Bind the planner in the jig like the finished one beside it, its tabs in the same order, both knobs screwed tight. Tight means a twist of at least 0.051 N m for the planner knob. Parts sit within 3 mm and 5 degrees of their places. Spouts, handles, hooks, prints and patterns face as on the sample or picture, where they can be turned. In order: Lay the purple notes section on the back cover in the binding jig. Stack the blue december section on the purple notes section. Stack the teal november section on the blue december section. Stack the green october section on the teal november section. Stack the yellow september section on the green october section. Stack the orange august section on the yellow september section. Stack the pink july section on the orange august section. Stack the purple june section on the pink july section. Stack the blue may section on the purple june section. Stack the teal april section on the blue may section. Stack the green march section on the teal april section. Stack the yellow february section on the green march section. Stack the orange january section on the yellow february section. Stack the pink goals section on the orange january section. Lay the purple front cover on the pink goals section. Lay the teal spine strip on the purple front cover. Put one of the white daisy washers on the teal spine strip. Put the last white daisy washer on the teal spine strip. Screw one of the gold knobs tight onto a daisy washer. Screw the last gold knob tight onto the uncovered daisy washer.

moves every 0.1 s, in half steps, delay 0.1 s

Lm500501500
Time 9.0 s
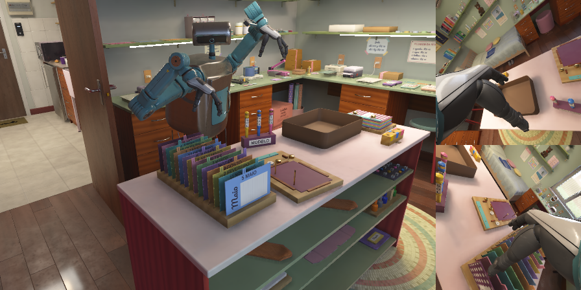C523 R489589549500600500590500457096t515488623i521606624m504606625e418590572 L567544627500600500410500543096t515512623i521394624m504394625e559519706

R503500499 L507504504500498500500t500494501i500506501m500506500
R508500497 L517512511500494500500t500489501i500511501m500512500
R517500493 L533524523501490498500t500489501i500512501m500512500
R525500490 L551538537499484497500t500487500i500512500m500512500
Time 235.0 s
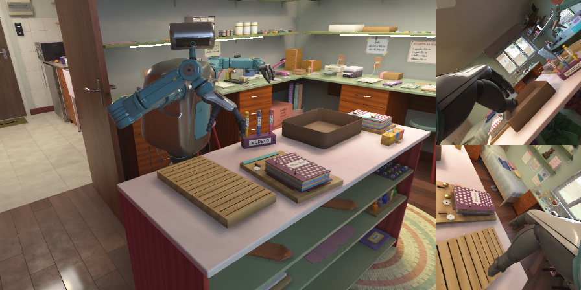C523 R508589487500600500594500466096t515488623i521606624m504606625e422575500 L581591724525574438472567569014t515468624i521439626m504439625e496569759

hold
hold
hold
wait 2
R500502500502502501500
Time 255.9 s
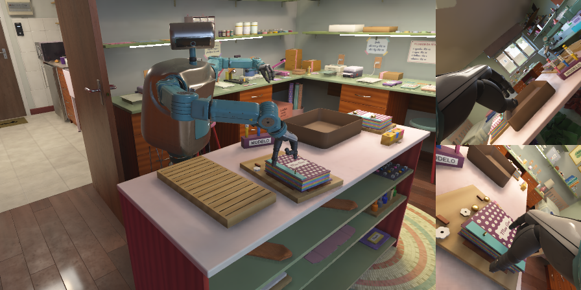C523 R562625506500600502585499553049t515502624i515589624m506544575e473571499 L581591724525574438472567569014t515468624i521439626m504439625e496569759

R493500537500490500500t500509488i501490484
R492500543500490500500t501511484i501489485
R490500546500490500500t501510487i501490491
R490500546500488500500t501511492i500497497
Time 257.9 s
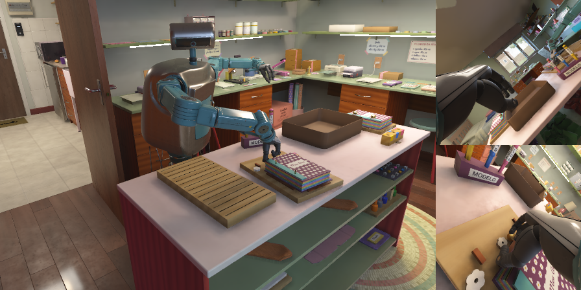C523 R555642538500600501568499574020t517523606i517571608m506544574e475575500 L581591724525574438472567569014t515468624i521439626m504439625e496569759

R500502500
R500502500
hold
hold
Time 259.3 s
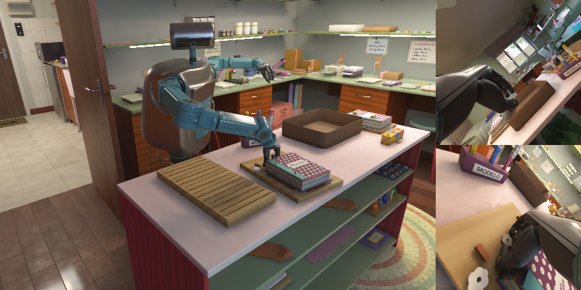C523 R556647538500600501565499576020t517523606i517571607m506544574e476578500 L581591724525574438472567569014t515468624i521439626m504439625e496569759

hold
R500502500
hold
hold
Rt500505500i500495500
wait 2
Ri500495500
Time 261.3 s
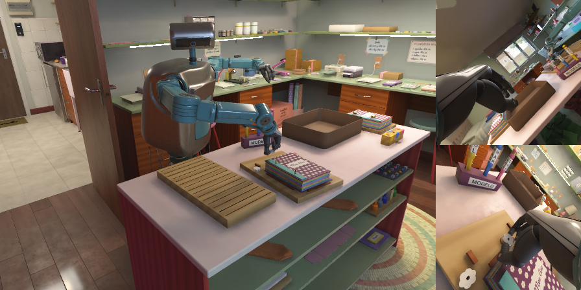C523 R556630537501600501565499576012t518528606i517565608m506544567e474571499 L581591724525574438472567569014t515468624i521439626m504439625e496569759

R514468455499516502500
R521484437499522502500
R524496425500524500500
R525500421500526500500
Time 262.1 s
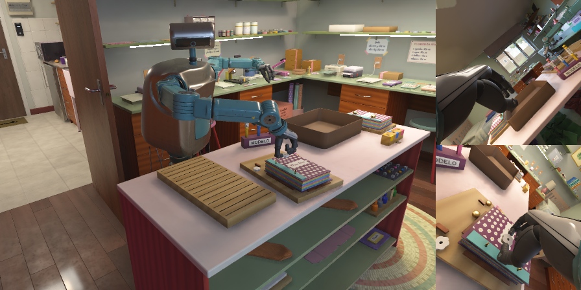C523 R565625506500600501588500548012t518528607i517565608m506544568e475570500 L581591724525574438472567569014t515468624i521439626m504439625e496569759

R525500421500526500500
R523500429500524500500
R519500445498520499500
R512500463498512499500i501496498
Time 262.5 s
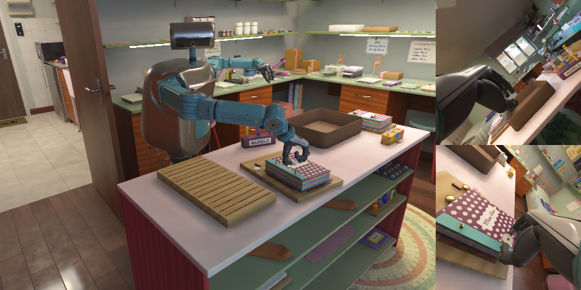C523 R570626491500600501595500532012t518528607i517565608m506544568e481571502 L581591724525574438472567569014t515468624i521439626m504439625e496569759

R505500480498506499500m500500499
R504500493t499501499i500497499
R502500496m500501500
R501500498500502500500m500500501
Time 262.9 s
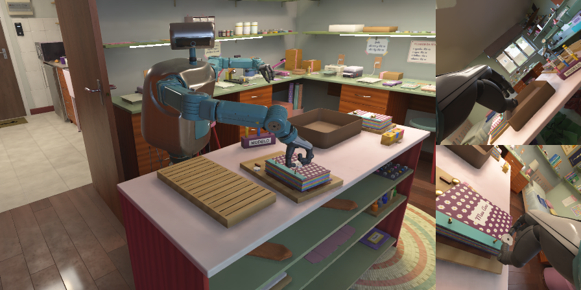C523 R571626488501600500596499530012t517528607i517565608m506544567e482572503 L581591724525574438472567569014t515468624i521439626m504439625e496569759

hold
hold
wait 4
R498502504
R496506507500498500500
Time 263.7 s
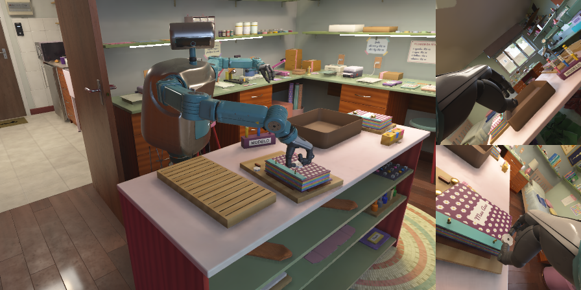C523 R571626488501600500596499529011t517528607i517565608m506544568e482572503 L581591724525574438472567569014t515468624i521439626m504439625e496569759

R494510512
R492514516
R494516512
R496516507
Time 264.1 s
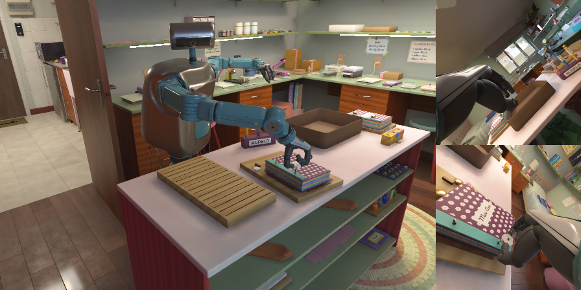C523 R570628491500600500596500530011t517528607i517565608m506544568e479572502 L581591724525574438472567569014t515468624i521439626m504439625e496569759

R498514504
R499510502
R500508500
R500506500
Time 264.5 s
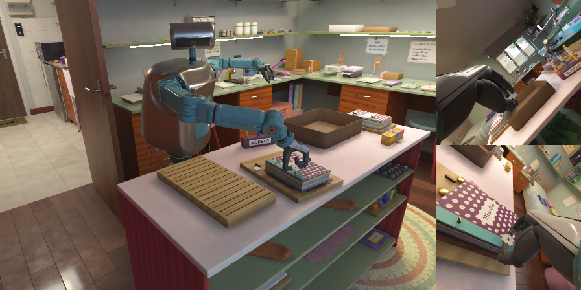C523 R569631492500600500596500529011t517528607i517565608m506544568e479573502 L581591724525574438472567569014t515468624i521439626m504439625e496569759

R500506500
R500506500
hold
hold
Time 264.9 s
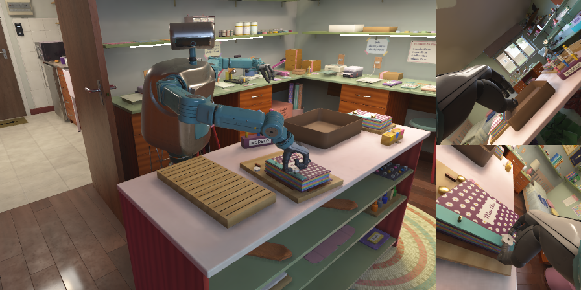C523 R569632492500600500596500530011t517528606i517565608m506544568e479574502 L581591724525574438472567569014t515468624i521439626m504439625e496569759

R500500500
hold
hold
R500502500
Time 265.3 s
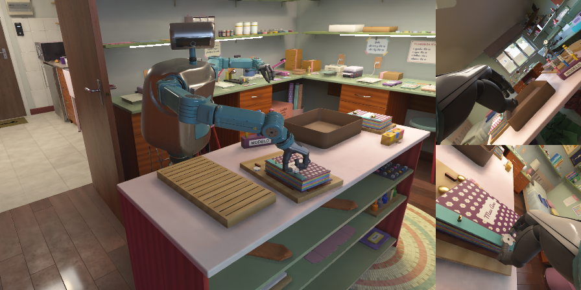C523 R569632492500600500596499529011t517528606i517565608m506544568e479574502 L581591724525574438472567569014t515468624i521439626m504439625e496569759

R500504500
R500508500
R500512500
R500510500
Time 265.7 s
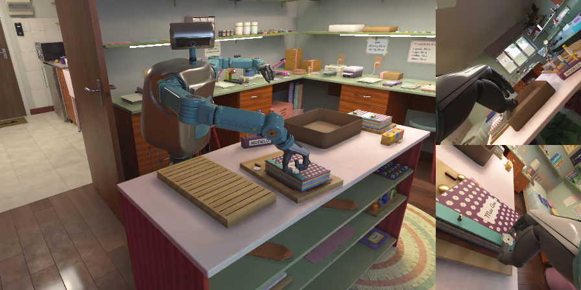C523 R569633492501600500596499529011t517528606i517565608m506544568e479575502 L581591724525574438472567569014t515468624i521439626m504439625e496569759

hold
R500502500
hold
hold
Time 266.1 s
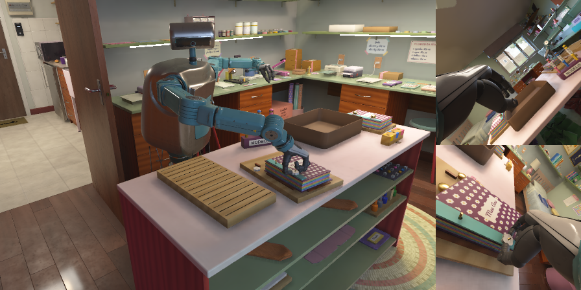C523 R569634492501600500596499530011t517528606i517565608m506544568e480575502 L581591724525574438472567569014t515468624i521439626m504439625e496569759

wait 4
Ri500498499
Rt500499500i500499500
Ri500501500
Rt500498500i500502500
Rt500498500i500503500
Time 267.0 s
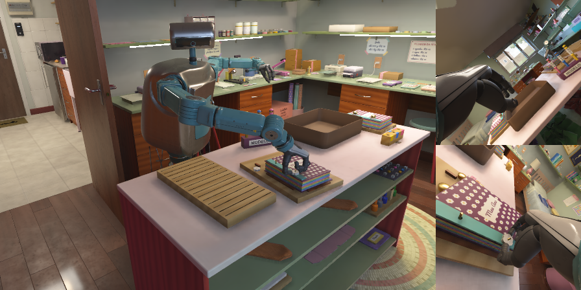C523 R569634492501600500596499530013t517527607i517566608m506544568e480575502 L581591724525574438472567569014t515468624i521439626m504439625e496569759

Rt500497500i500503500
Rt499495500i499506500m500500502
Rt499496500m500500504
Ri499503499m500500505
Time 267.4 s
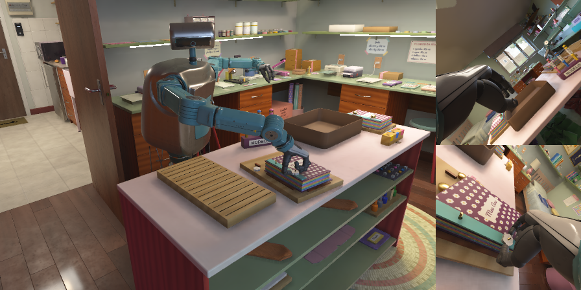C523 R569634492500600500596499530019t517523607i517570608m506544569e480575502 L581591724525574438472567569014t515468624i521439626m504439625e496569759

Rm500500504
hold
R500496500
R500486500m500500501e500486500
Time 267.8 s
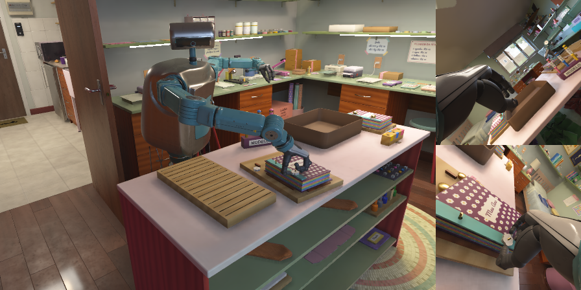C523 R569634492500600500596500530022t516521607i517572607m506543574e479575502 L581591724525574438472567569014t515468624i521439626m504439625e496569759

R500472500
R496468504500498500500
R490472511500496500500
R478480525500492500500
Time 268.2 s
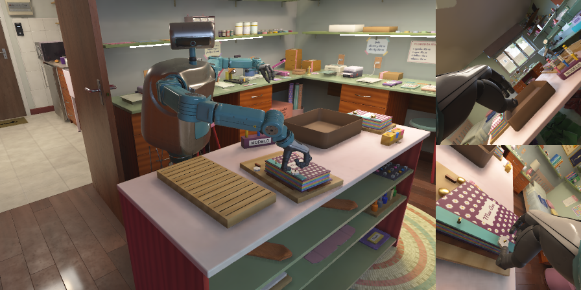C523 R569628493501600500595499531022t516521607i517572607m506543574e478571501 L581591724525574438472567569014t515468624i521439626m504439625e496569759

R460490545500484500500
R444496561500478500500
R434498572500476500500
R430500577502474501500e440492485
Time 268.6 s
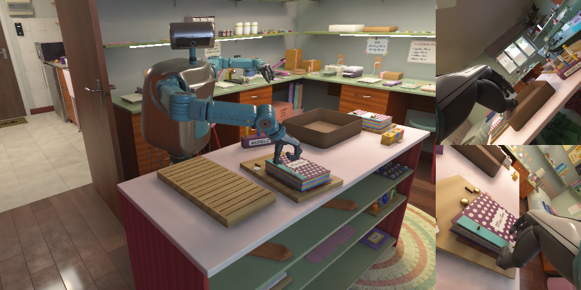C523 R558627505501600499590499544022t516521607i517572607m506543574e466570497 L581591724525574438472567569014t515468624i521439626m504439625e496569759

R429500578502474501500
R433506574502474501500
R442514567502476501500
R454528551501482503500
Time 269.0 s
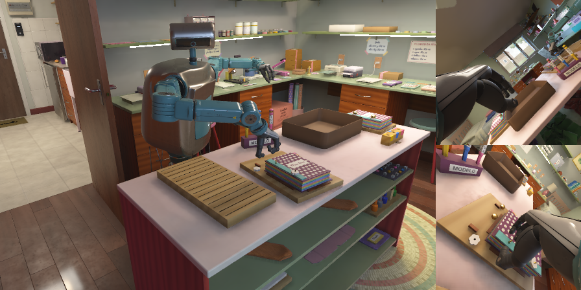C523 R545627519501600500581499558022t516521607i517572607m506543574e455571495 L581591724525574438472567569014t515468624i521439626m504439625e496569759

R473544531499490502500
R488552514502496501500
R496556504502498501500
R497546501
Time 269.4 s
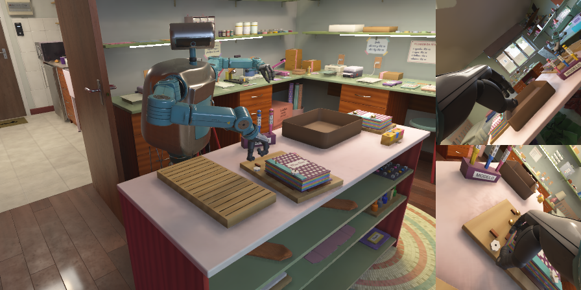C523 R540637525500600500577500564022t516521607i517572607m506543574e454574495 L581591724525574438472567569014t515468624i521439626m504439625e496569759

R500530500
R500514500
R500506500
R500504500
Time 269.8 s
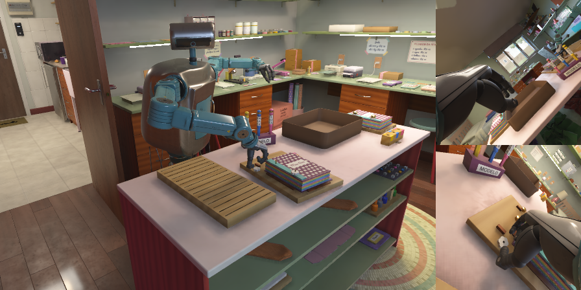C523 R539643525500600500577500564022t516521607i517572607m506543574e455575495 L581591724525574438472567569014t515468624i521439626m504439625e496569759

hold
hold
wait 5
R502502501
R503504499
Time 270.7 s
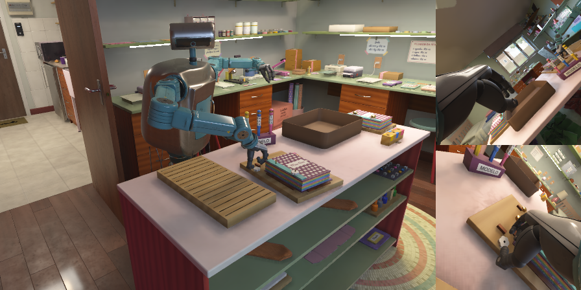C523 R540643525500600500577500564022t516521607i517572607m506543574e455575495 L581591724525574438472567569014t515468624i521439626m504439625e496569759

R504508500
R505512503
R504516502e506498501
R500516500e506498501
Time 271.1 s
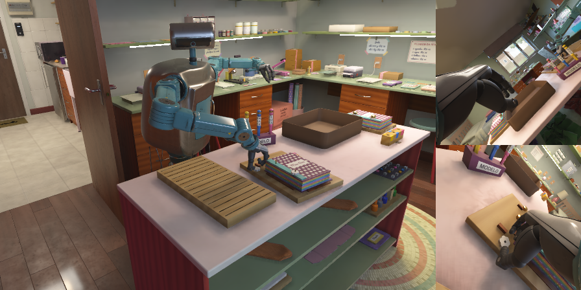C523 R540645525500600500577500564022t516521607i517572607m506543574e457575496 L581591724525574438472567569014t515468624i521439626m504439625e496569759

R500510500
R500506500
R500504500
hold
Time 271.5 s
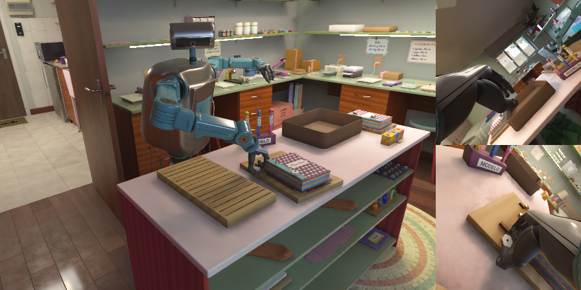C523 R540647525500600500577500564022t516521607i517572607m506543574e457576496 L581591724525574438472567569014t515468624i521439626m504439625e496569759

hold
Rt501505500i501495501
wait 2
Rt500503500i500495500
Ri500495500
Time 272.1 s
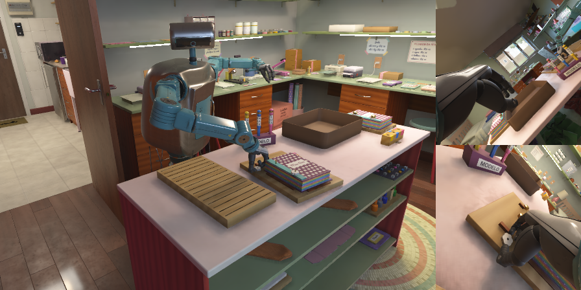C523 R541647525500600500577499564015t517526607i517568608m506543574e457576496 L581591724525574438472567569014t515468624i521439626m504439625e496569759

Ri500495500
Rt500498499i500499499
Rt500501499i500497499m500500498
R498498499m500500497
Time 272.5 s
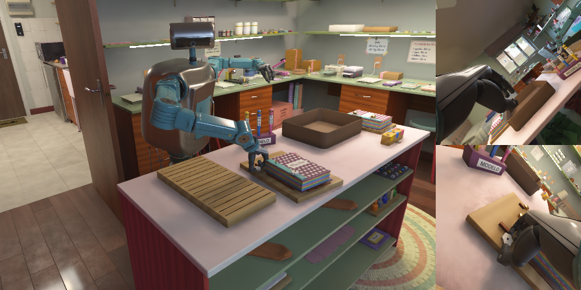C523 R541647525500600500577500564014t517525606i517566608m506543574e457576496 L581591724525574438472567569014t515468624i521439626m504439625e496569759

R498488499t501504499i501497499m500500497
R500470500i501497499m500500497
R502448501t500502499m500500497
R503434499t500501500m500500497
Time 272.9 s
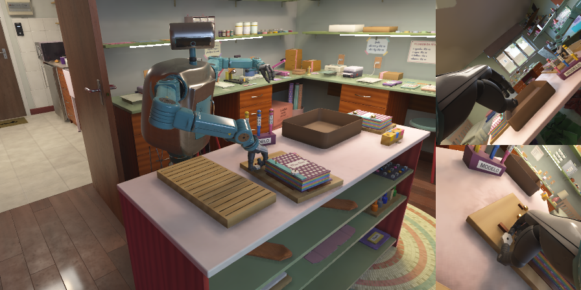C523 R540643525500600500577500564012t517527606i518565608m506544571e456574495 L581591724525574438472567569014t515468624i521439626m504439625e496569759

R501430498
R508436493500498500500
R522450484500496500500
R539468472500492500500e536484505
